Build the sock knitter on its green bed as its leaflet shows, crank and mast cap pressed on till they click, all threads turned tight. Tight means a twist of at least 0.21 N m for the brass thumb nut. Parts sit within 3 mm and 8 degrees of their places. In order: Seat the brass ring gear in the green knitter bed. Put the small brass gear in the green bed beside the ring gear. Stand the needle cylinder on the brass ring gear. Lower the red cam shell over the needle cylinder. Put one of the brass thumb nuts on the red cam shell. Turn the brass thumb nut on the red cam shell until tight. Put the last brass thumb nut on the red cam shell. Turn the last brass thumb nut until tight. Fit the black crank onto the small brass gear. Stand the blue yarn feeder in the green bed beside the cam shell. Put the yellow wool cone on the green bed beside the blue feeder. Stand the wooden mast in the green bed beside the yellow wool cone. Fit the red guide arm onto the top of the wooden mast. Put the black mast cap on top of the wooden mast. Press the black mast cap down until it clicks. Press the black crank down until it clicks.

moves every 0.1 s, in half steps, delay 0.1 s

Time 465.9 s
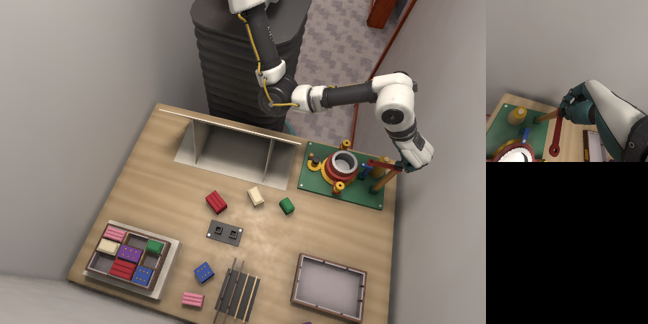C564 R605680336502600499585498447000t516560616i524557624m505538617r490543557l479541552e523668385

hold
Rr500501499
R499516502i494486494m500499501
R499520504i495488495m500500502
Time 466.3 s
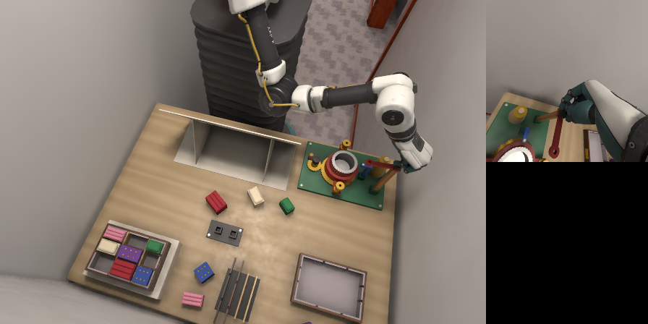C564 R605681336501600499585499447000t517562615i526552623m504534614r490543556l478542551e523668386

hold
Ri496487494
Ri495488494
hold
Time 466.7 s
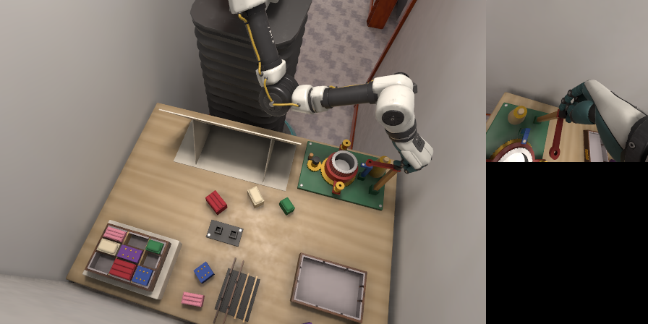C564 R605681336501600499585498447000t517563615i524552623m504533613r490543556l478542551e523668386

Rt504512492i498488494m500504504r500500499l500500499
Rt502505498i499493496m501508506r499501498l500501498
Rt501498502i499498498m500511507
R499512504t500490506i499502500m500514509r500501498l500501498
